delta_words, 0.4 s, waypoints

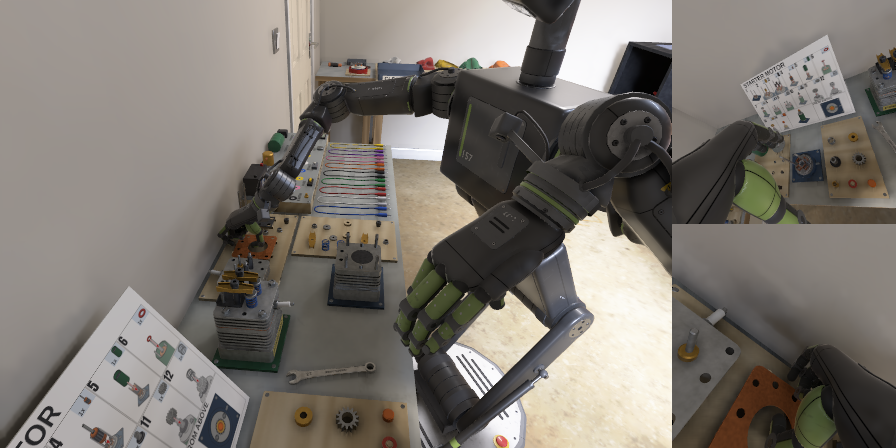R -240 650 836, -3 100 1, -100 -3 8, 27, tips 16 17 107, 16 76 108, 6 44 74, -10 41 66, -22 39 59. L 133 313 292, 0 100 0, 94 0 34, 96, tips 15 12 123, 21 -106 124, 4 -106 125, -13 -107 122, -28 -104 102. Base. Camera 652, 1 56 83, 100 -2 0

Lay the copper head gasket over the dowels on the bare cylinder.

R right 0 close 8t501505500i501495500m500500500r499500500l500500500 L right 0 B500500500
